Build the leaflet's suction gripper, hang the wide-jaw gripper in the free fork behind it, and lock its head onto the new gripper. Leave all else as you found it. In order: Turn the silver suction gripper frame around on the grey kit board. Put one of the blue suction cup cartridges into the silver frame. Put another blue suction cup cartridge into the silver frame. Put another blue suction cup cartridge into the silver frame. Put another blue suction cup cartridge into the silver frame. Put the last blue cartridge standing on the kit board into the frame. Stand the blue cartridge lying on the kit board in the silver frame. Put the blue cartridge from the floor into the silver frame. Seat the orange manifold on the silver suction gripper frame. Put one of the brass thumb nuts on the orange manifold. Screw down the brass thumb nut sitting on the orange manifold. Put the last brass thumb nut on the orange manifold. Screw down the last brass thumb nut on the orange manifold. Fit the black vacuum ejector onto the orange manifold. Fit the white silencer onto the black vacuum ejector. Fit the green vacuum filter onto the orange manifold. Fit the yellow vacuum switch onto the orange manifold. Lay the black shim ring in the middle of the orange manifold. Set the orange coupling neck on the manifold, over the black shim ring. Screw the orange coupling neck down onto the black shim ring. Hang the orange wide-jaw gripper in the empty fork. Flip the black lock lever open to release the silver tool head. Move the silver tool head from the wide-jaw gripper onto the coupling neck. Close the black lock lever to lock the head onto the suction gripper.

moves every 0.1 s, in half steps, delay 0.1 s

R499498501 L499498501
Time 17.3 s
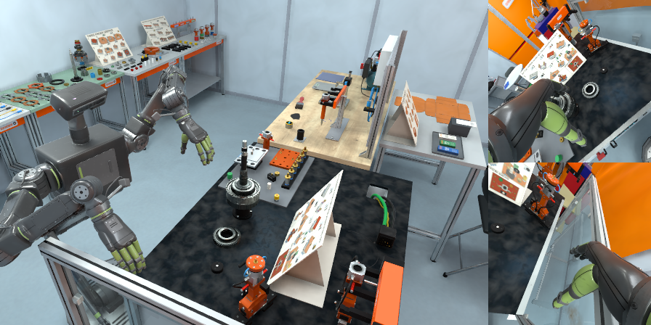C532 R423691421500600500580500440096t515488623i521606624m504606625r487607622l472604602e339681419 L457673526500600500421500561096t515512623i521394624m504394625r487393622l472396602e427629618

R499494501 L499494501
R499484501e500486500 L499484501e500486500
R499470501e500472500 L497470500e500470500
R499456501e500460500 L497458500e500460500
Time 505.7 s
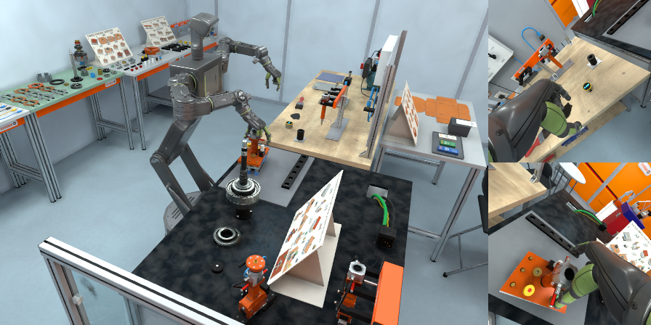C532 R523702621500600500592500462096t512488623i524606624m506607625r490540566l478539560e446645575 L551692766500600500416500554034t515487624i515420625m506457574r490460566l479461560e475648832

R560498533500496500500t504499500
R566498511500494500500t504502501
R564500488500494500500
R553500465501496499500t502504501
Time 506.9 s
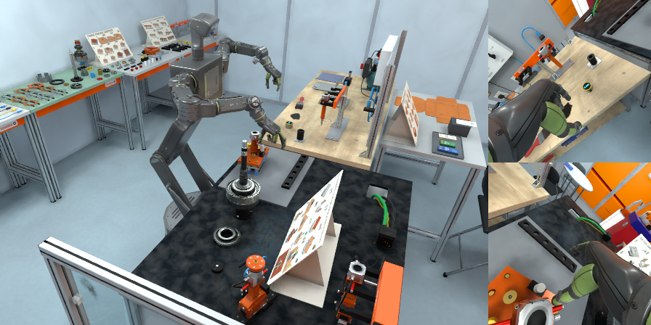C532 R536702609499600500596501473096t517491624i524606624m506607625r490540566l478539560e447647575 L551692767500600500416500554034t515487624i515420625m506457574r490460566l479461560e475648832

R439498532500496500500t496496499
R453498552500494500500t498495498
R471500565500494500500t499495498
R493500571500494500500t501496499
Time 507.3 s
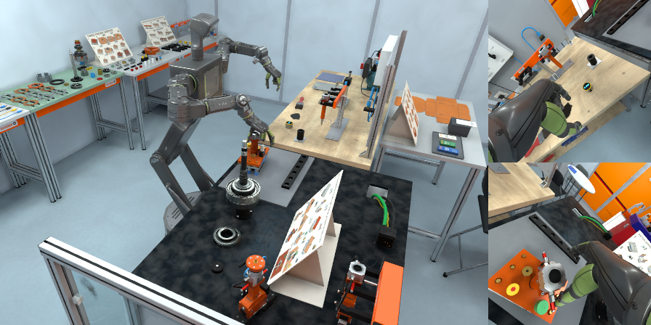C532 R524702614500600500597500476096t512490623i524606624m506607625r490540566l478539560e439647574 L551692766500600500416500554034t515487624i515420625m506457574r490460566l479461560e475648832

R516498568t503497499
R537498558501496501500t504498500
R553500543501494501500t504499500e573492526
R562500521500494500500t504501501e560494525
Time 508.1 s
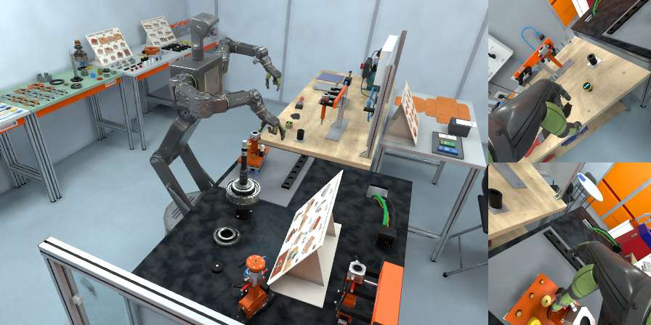C532 R541703630498600500599501484096t516484622i524606624m506607625r490540566l478539560e461645581 L551693767500600500416500554034t515487624i515420625m506457574r490460566l479461560e475648832

R508496434500496497500t501504501
R485500433501496499500t500503501
R465500442501494499500t500502501
R447500460t498502501
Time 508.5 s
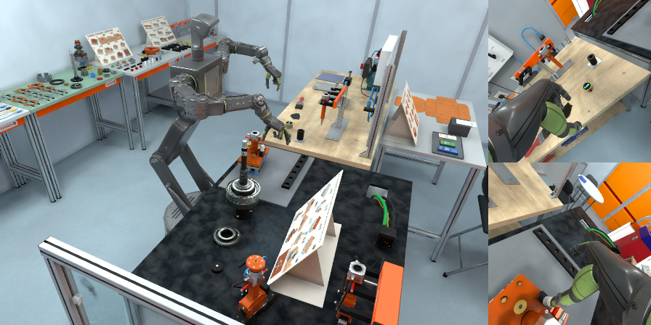C532 R544703617499600500599501487096t520489623i524606624m506607625r490540566l478539560e455646578 L551692767500600500416500554034t515487624i515420625m506457574r490460566l479461560e475648832

R435498476500494500500t496500500
R431498500500494500500t495498499e442496486
R433498523500494500500t494497499
R444498543t495496498
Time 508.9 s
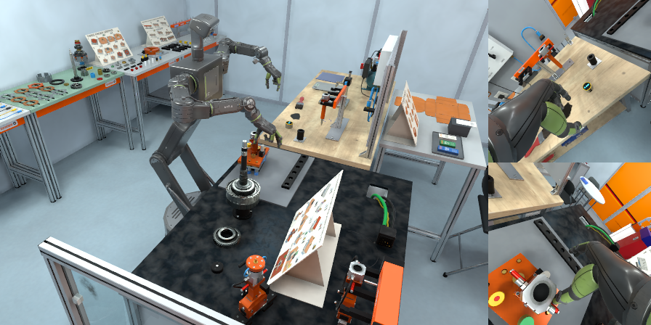C532 R533703611500600500600500491096t518492624i524606624m506607625r490540566l478539560e441647574 L551692767500600500416500554034t515487624i515420625m506457574r490460566l479461560e475648832

R461500557500496500500t497496498
R484498566500494500500t500496498
R505498571501494501500t502496499
R527500563501496501500t501498499
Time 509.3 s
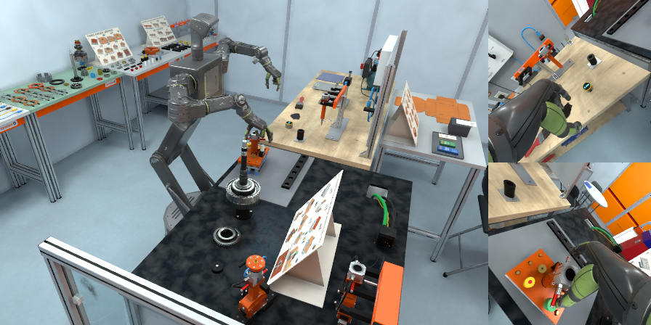C532 R523703623500600500600500495096t511489622i524606624m506607625r490540566l478539560e440647574 L551692766500600500416500554034t515487624i515420625m506457574r490460566l479461560e475648832

R546500553500496500500t503500500
R559500532500494500500t504502501e565490524
R566498511500494500500t505504502 Le500500500
R562498484t505506502
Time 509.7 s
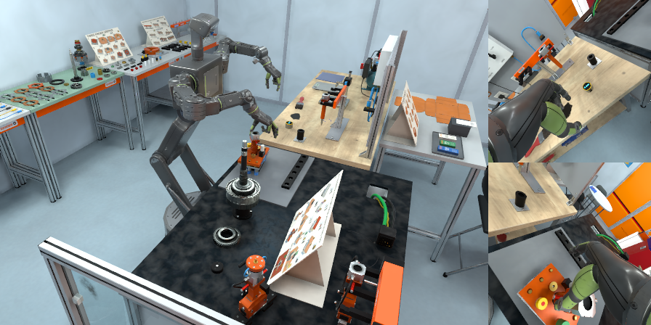C532 R532703634499600500600501499096t512486621i524606624m506607625r490540566l478539560e455646578 L551692767500600500416500554034t515487624i515420625m506457574r490460566l479461560e475648832

R554498464500496497500t504508503
R538502447500494497500
R519498437t500504501
R494498433500496500500
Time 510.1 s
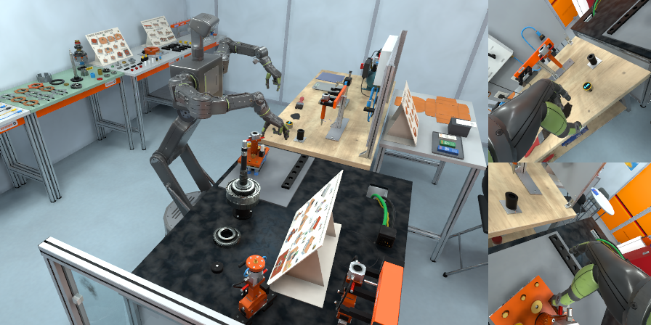C532 R544703628499600500600501503096t519491624i524606624m506607625r490540566l478539560e459646580 L551692767500600500416500554034t515487624i515420625m506457574r490460566l479461560e475648832

R473498437500494500500t498499499
R453498451501494499500t497500500
R438498468501494499500t496500500
R431500489t496499500
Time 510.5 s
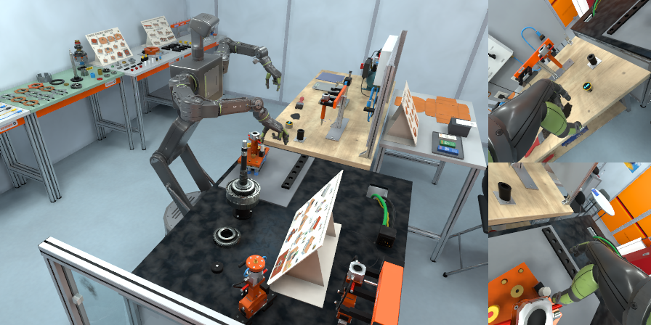C532 R540703615500600500600500506096t519494624i524606624m506607625r490540566l478539560e449647576 L551692767500600500416500554034t515487624i515420625m506457574r490460566l479461560e475648832

R432500510500496500500t496497499
R440498530499494501500t498497499e466498494
R454498542t499498499e487494498
R471498545500496500500t501499500e500494500
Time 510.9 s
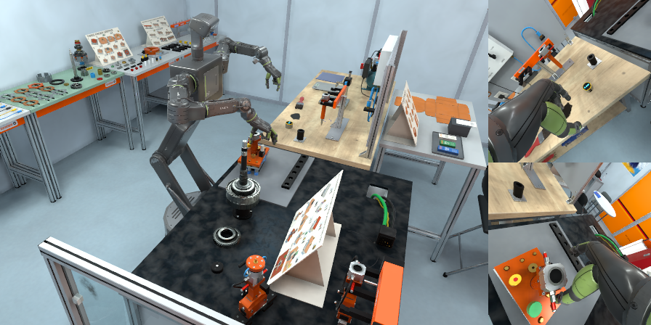C532 R526703617500600499600500510096t514495624i524606624m506607625r490540566l478539560e438648573 L551692766500600500416500554034t515487624i515420625m506457574r490460566l479461560e475648832

R485500539t502502502i500497501m500497500
R491498525501504501500t502508501i500491501m500488500
R494496508501514501500t502506500m500488500
R494496500500518500500t502502499i500494500m501495500
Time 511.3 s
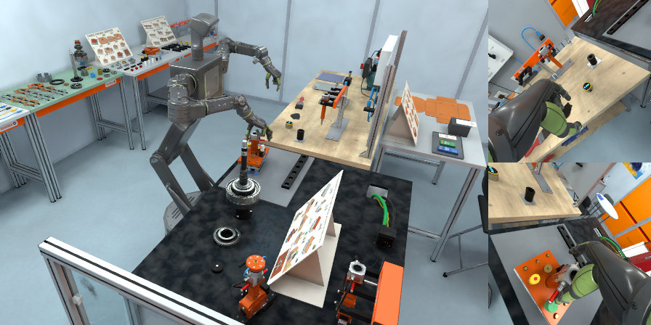C532 R522703624499600499599501510090t513496625i524602625m506602625r490540566l478539560e439647573 L551692767500600500416500554034t515487624i515420625m506457574r490460566l479461560e475648832

R494496497499518499500t502502500i500495500m501496500
R496498499500514500500t502505501m500496500l500500499
Rt502515501i499492501m500491500r500500498l501501498
Rt502501500i500499500m500499500r500500499l501500500
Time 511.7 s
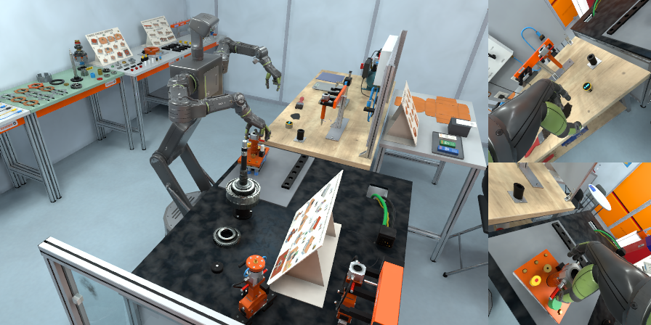C532 R522703624499600500600501498078t513501624i524593625m507593625r490540566l478539560e440647574 L551692766500600500416500554034t515487624i515420625m506457574r490460566l479461560e475648832

Rr500500501
Rt502494499l500500501
R497498500500506497500
R494496500500514497500t502497500
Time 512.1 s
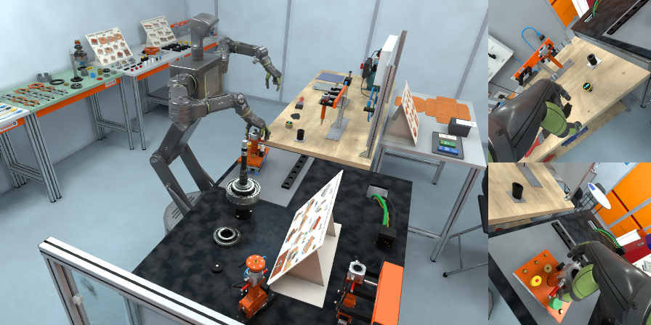C532 R522703624499600500600501498075t514502624i524592625m506592625r490540566l479539559e440647574 L551692767500600500416500554034t515487624i515420625m506457574r490460566l479461560e475648832

R494496500501518499500
R494498500500520500500
R493500501500520500500t502501500
R493498501499520499500t503501500
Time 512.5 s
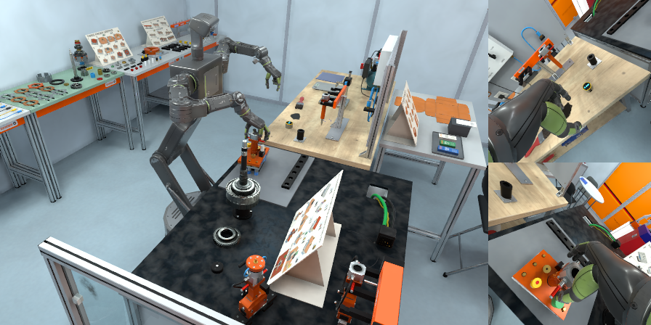C532 R521703624500600500599500486078t514499624i524592625m506592625r490540566l479539560e441648574 L551692767500600500416500554034t515487624i515420625m506457574r490460566l479461560e475648832

R493498501500520500500t503501500
R493498501500520500500t503501500
R496498501500514500500
hold
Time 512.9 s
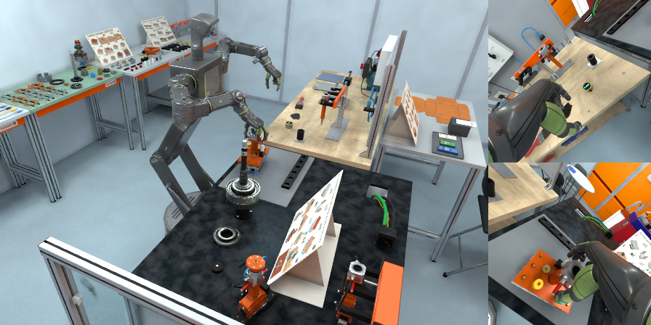C532 R520703624500600500596500471076t515501624i524592625m506592625r490540566l479539560e443648574 L551692767500600500416500554034t515487624i515420625m506457574r490460566l479461560e475648832

hold
R499500499500514500500
R499498499500528500500e528492509
R500498500499534499500
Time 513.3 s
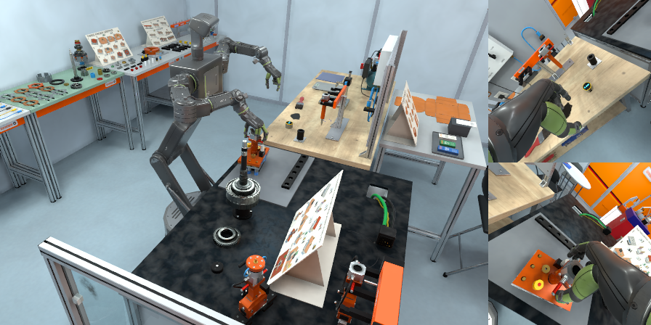C532 R520703624500600500594500465076t515501624i524592625m507592625r490540566l479539560e445648575 L551692767500600500416500554034t515487624i515420625m506457574r490460566l479461560e475648832

R500498500499536499500
R500498500500536500500t502500501
R500498500500536500500m499500500
R499498499500534500500
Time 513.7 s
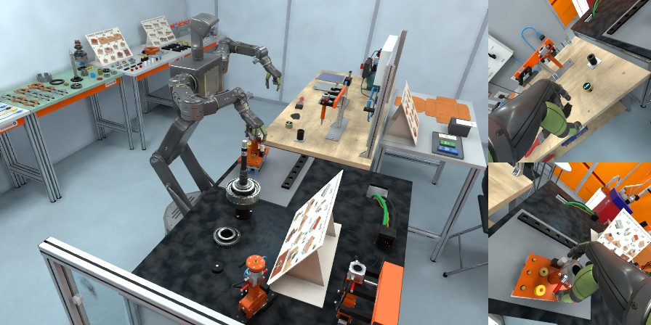C532 R520703624501600500582499443076t514501624i524592625m507592625r490540566l479539560e453647577 L551692767500600500416500554034t515487624i515420625m506457574r490460566l479461560e475648832

R499500499500534500500t504501500
R499500499499536501500t503504500i500497500m499497500r500500499e538496516
R499500499499536501500t503513501i499493501m499492500r500500497l500500498
R500498497500536500500t504521500i499490500m499489499
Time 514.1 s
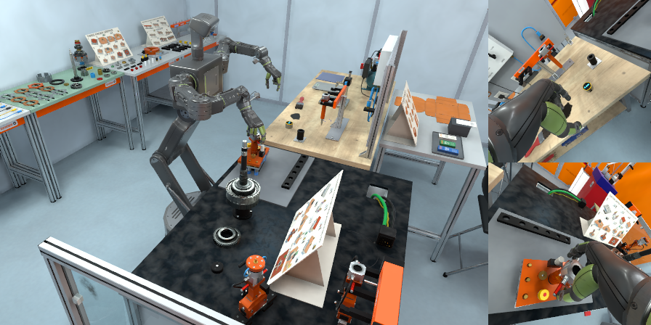C532 R520703624501600500565500424076t512501624i524592625m507593625r490540566l479539560e460647580 L551692767500600500416500554034t515487624i515420625m506457574r490460566l479461560e475647832

R499500496500536500500t505515501i500495501m498492500r500500497l501500497e529490516
R497500497499528499500t506508500i500501500m498495500r500500497e527480519
R496502496500520500500t507501500i500504500m497497500r500500497l501501498
R496502496500516500500t508499500i500504499m497498500r500500497l500500498e513490510
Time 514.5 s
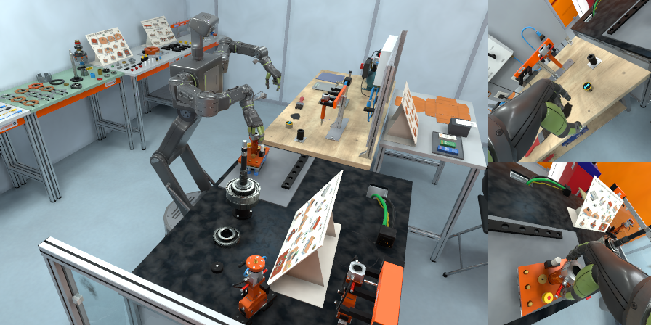C532 R521702624501600500547499412063t507509624i523585626m509591625r490540562l479539556e466644583 L551692767500600500416500554034t515487624i515420625m506457574r490460566l479461560e475647832

R499498499500496500500t508499501i500503500m497498500l500500498e500500500
R497498500r500501498l500501498
Rt508500501 L496498499
Rr500502499
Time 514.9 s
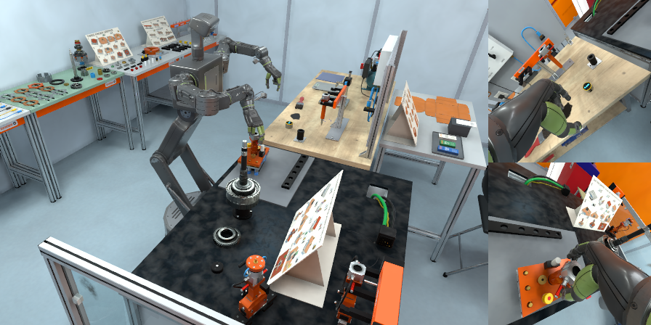C532 R521702624501600500547500412068t508507624i523589626m508591625r490540560l479540554e466644583 L551692767500600500416500554034t515487624i515420625m506457574r490460566l479461560e475647832

hold
R497500500500498500500t507498500i500501499m498500500r499501501l500500501
R497500500499484501500l500499502
R499500499499474501500t506497501i500502500r500499502
